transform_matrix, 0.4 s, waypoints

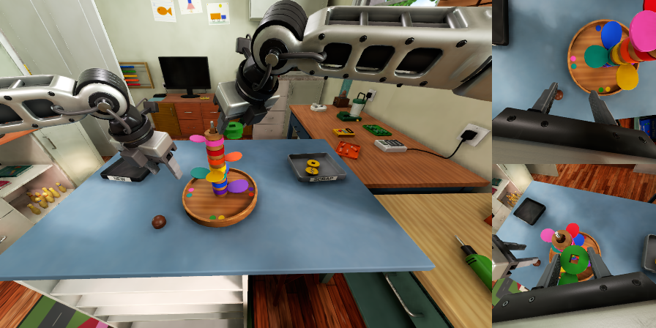R 488 97 274, 47 43 -77, 68 -74 0, 49. L 424 261 166, 28 -4 -96, -14 -99 0, 60. Base. Head 8 36. Camera 127 12 430, 80 11 -59, 14 -99 0
right matrix: 0.562 0.678 0.474 0.488 0.521 -0.735 0.433 0.097 0.642 0.004 -0.766 0.274; gripper: 0.049
left matrix: 0.949 -0.143 0.280 0.424 -0.136 -0.990 -0.044 0.261 0.283 0.003 -0.959 0.166; gripper: 0.060
base: 0.000 0.000 0.000
head: 0.140 0.630

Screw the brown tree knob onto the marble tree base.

right matrix: 0.625 0.575 0.528 0.512 0.437 -0.818 0.374 0.150 0.647 -0.003 -0.762 0.312; gripper: 0.042
left matrix: 0.974 0.198 0.111 0.397 0.197 -0.980 0.019 0.287 0.112 0.003 -0.994 0.118; gripper: 0.057
